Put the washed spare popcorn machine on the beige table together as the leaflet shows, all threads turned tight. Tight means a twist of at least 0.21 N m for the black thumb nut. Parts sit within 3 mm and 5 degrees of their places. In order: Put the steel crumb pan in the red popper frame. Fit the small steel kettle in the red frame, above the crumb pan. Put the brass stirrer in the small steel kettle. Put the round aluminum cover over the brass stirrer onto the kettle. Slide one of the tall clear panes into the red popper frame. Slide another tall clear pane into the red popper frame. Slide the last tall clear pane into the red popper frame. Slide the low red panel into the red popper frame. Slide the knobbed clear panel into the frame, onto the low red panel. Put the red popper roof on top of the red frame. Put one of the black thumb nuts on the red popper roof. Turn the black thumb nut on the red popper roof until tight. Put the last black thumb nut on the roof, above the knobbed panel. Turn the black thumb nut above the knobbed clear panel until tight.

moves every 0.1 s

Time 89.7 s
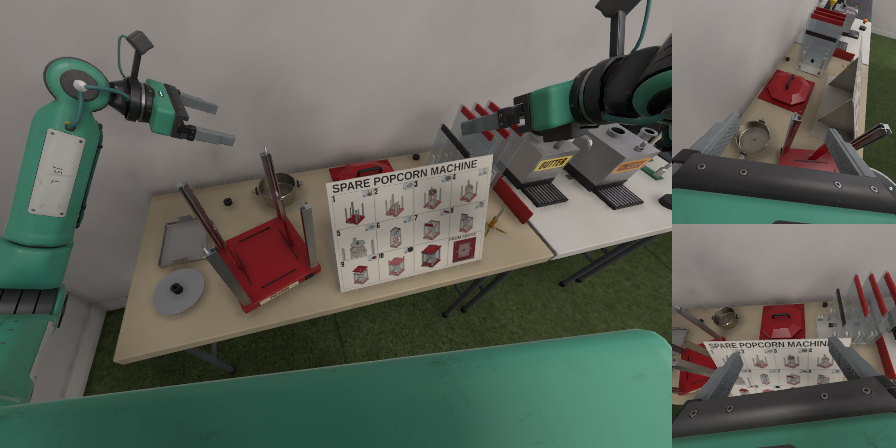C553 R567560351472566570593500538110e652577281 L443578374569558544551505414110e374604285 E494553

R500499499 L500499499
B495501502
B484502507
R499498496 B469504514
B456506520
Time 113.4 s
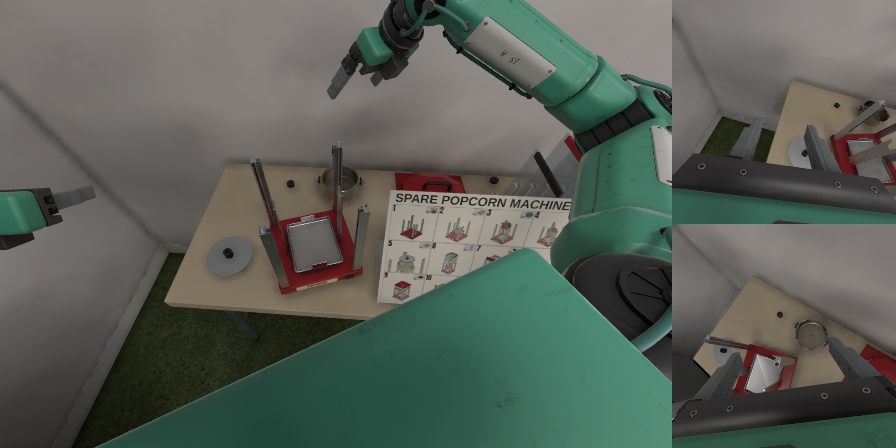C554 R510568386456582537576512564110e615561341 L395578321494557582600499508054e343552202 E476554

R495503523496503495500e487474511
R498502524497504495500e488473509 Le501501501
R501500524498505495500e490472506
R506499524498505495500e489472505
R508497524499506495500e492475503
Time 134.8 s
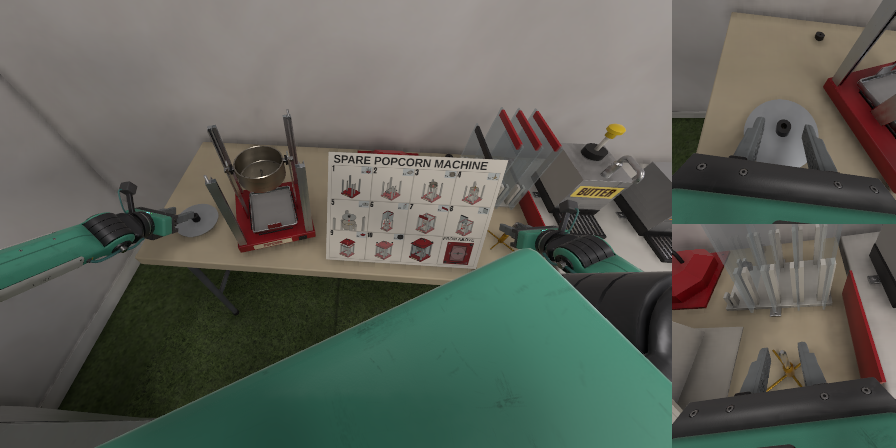C554 R625653359494562578600500508035e645589230 L390651369519562576597499476048e353572251 E476554

R500499499
hold
hold
hold
hold
R498482500
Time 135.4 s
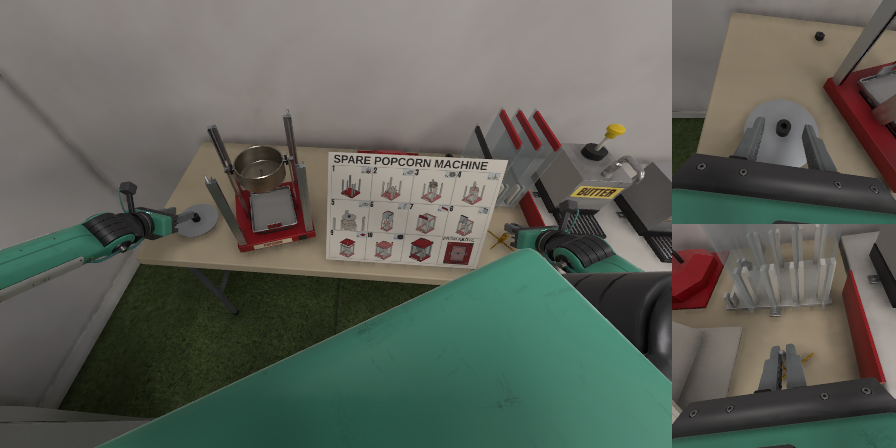C554 R625653359494562578600500508007e645589230 L390651369519562576597499476048e353572251 E476554

R496464501
R492452502
R490446503500501499500
R490444504
R490444504
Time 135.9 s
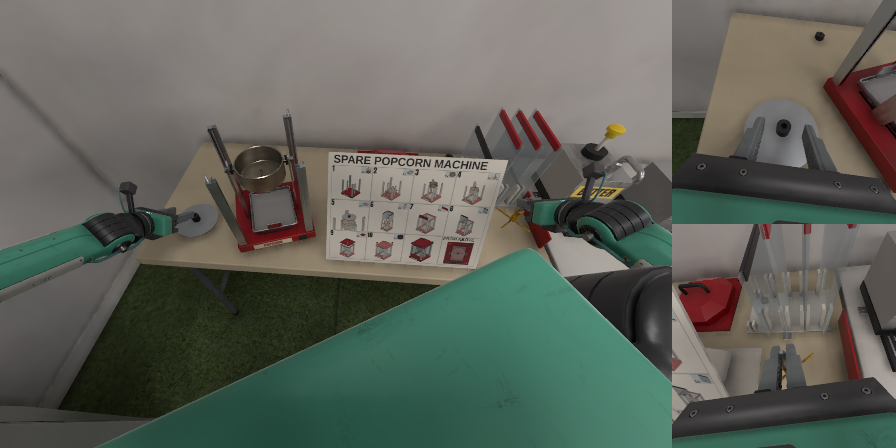C554 R621626361495563578600499507007e648580230 L390651369519562576597499476048e353572251 E476554

R489444504
R489444504501501500500
R489444504
R489444504
R490444504e506491517
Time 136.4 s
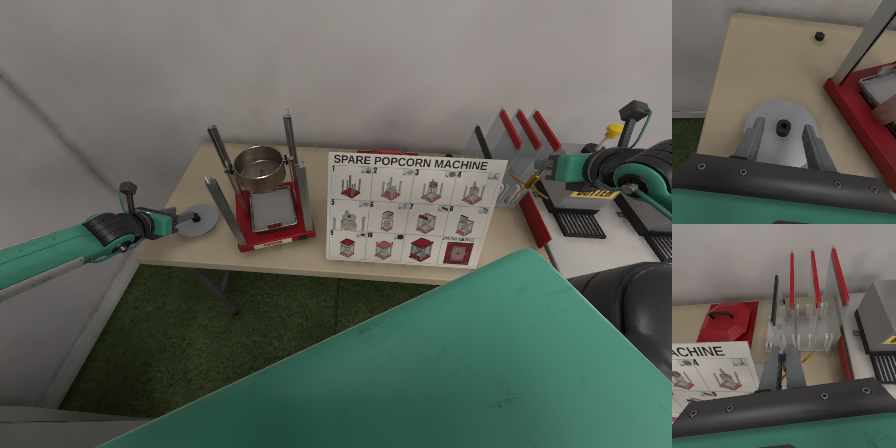C554 R615596364496562578600499506007e652571235 L390651369519562576597499476048e353572251 E476554

R489445505500501500500e507494521
R482452507
R472462511501502500500
R461479516501503500500
R453492520501503500500
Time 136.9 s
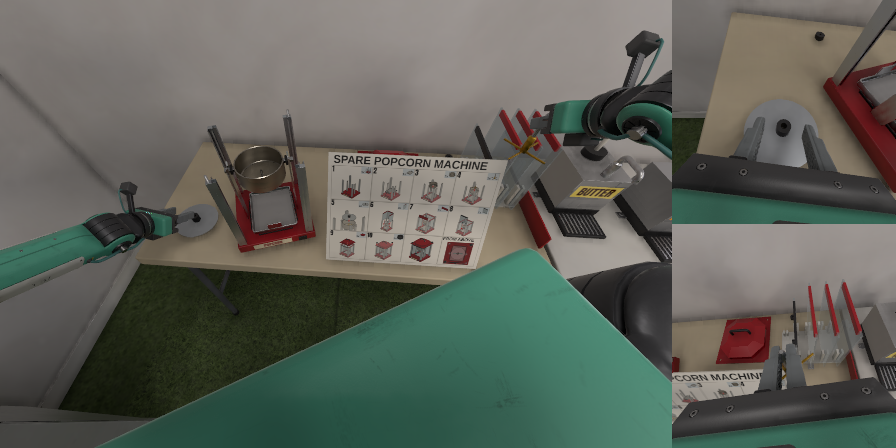C554 R603577370498562578600500503007e655566253 L390651370519562576597499476048e353572251 E476554

R449497521500503500500
R448498519500503500500e496487571
R447498517501503500500
R448497516501503501500
R447497515500503501500
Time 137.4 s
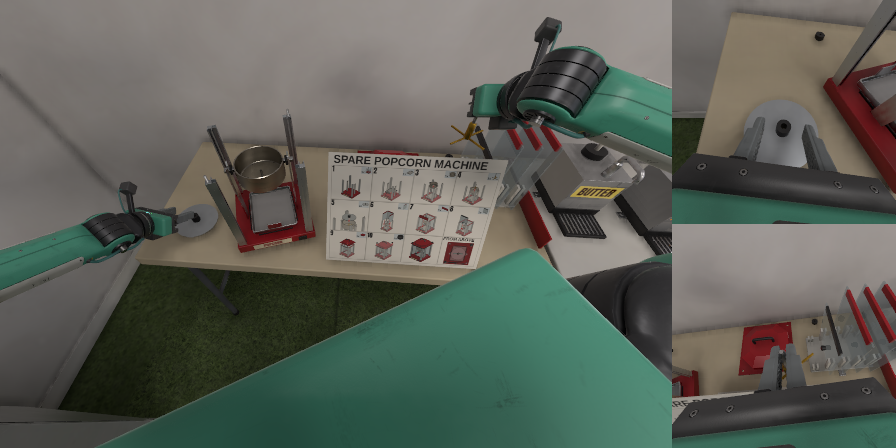C554 R573576381503562579600500496007e652557289 L390651369519562576597499476048e353572250 E476554

R446498514500503500500
R446498512500503500500
R446498510500503500500
R446497509500503500500
R445497507500503500500e449484557
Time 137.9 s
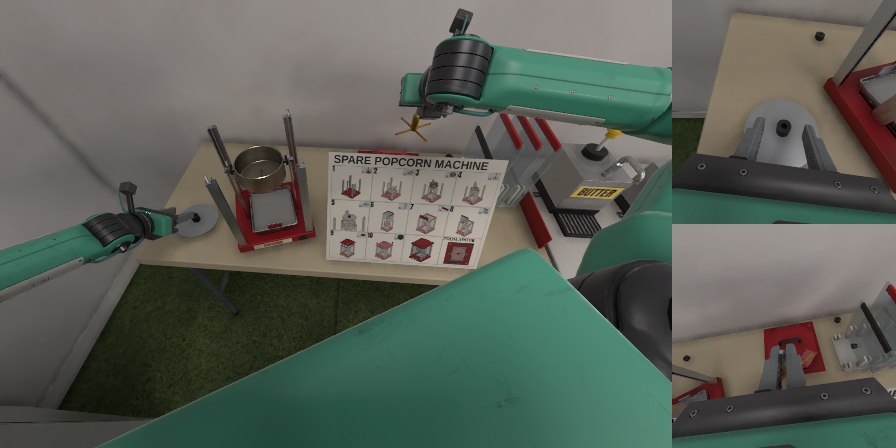C554 R544576388508562578600500490007e633548324 L390651369519562576597499476048e353572250 E476554

R445498505500503500500e447484551
R445497503501503500500e443487546
R445497501501503500500e442491541
R445498500500503500500e439492536
R445498498500503500500e439493531
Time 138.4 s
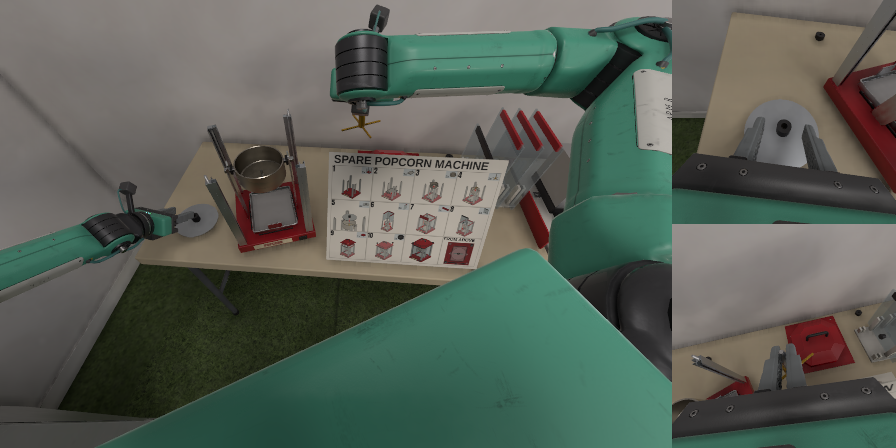C554 R517575390512562578599500485007e603541348 L390651369519562576597499476048e353572250 E476554

R446498496500503500500e439493525
R446498495500502501500e438492519
R445498494500502501500e438482513
R446497492500503500500e437471507
R447498491501503500500e436469501
